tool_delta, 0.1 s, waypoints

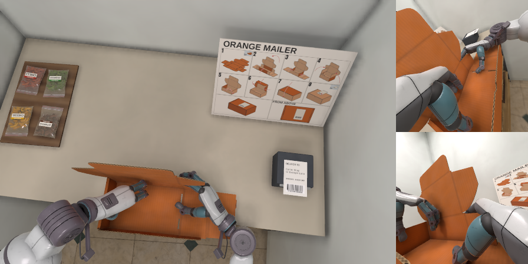R -62 977 100, -87 42 26, 1 -52 86, 67, tips 23 16 150, 30 103 154, 6 103 154. L -223 941 67, 0 100 5, -81 3 -59, 83, tips 21 -9 153, 30 -112 155, 6 -113 154. Base. Camera 1895, 0 95 31, 100 0 0

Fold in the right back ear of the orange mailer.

R494495507499499497514t487486498i501501501m500500500 L499499555499503493496t500500500i500505500m500503500 B500500500
